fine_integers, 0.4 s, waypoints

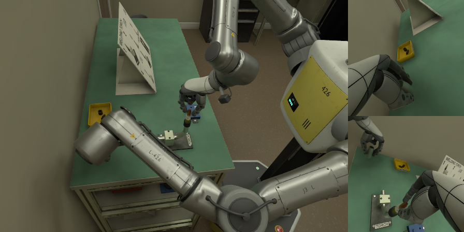R 521 -1 176, -1 0 -100, 88 -47 0, 7, tips 16 34 134, 17 67 136, 7 47 80, -11 44 71. L 799 104 77, 0 0 -100, -42 91 0, 17, tips 16 -32 134, 26 -65 135, 7 -65 135, -11 -47 60. Base. Camera 638 488 688, -9 -67 -74, -100 5 8
52105,-142,17612,26968,16091,-105,679,1583,3421,13444,1653,6717,13588,693,4721,8002,-1072,4374,7085,79908,10418,7673,6716,-30683,24,1675,1555,-3229,13410,2590,-6506,13537,657,-6541,13484,-1058,-4669,6032,0,0,0

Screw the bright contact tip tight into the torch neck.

52320,-303,17723,21166,23253,66,0,1618,3643,13366,1827,5618,13613,696,4759,7959,-1074,4375,7059,79928,10298,7708,6720,-30687,14,165,1455,-4930,12910,2347,-5560,13221,690,-5750,13119,-1057,-4618,6020,10,5,-1
